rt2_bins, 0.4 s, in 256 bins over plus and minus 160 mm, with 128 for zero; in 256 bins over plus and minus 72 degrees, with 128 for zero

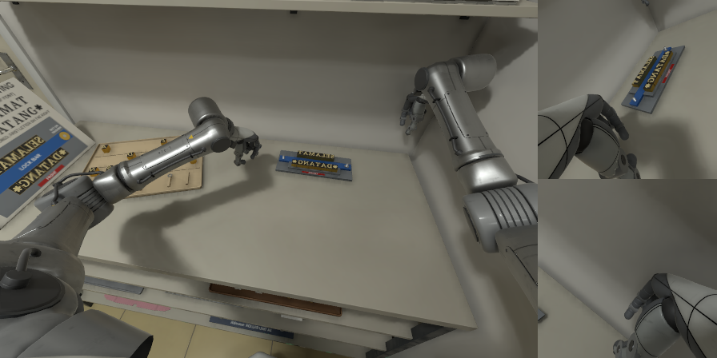R 882 -196 967, 0 0 -100, 98 22 0, 21, tips 14 25 134, 16 77 135, 7 47 80, -11 43 71. L 670 277 868, 1 0 -100, -90 44 0, 12, tips 16 -31 123, 18 -71 124, 7 -47 80, -10 -43 71. Base. Head 18 45. Camera 134 26 1371, 67 22 -71, 31 -95 0

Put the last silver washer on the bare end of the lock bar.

0 128 128 128 128 128 128 204 128 128 128 128 128 128 128 128 128 128 128 128 96 210 128 128 128 110 225 128 128 128 128 128 128 128 128 128 128 128 128 128 128 128 128 128
